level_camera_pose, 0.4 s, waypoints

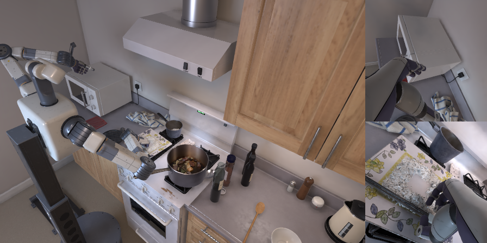R -237 1162 1198, 0 100 2, 73 -1 68, 11, tips 17 27 107, 18 64 108, 6 44 68, -10 41 60, -22 41 53. L -608 715 1497, 70 60 38, 65 -32 -69, 96, tips 15 12 123, 21 -106 124, 4 -106 125, -13 -107 122, -28 -104 102. Base. Camera 2145, 2 61 80, 100 -4 0
R441790549500600502573499568011t500500500i500500500m500500500r500500500l500500500 L348679624570560538565468431096t500500500i500500500m500500500r500500500l500500500 B500500500

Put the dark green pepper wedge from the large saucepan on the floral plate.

R450760543501600501569499573026t500491500i499511500m500500506r500500505l501499506
